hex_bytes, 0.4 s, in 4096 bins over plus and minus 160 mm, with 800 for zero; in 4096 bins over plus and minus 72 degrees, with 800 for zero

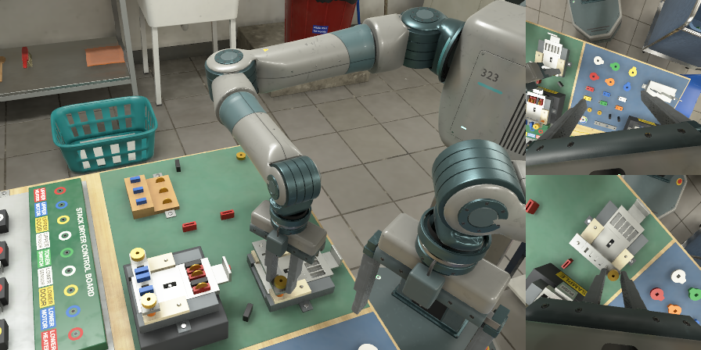R 77 767 566, 0 100 0, 83 0 -56, 34. L 214 551 327, 0 100 0, 74 0 -67, 128. Base. Camera 845, 4 66 75, 100 -5 0

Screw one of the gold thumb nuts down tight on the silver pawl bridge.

7FC8007FD7FE7FF737BBB800800800800800800000800800800
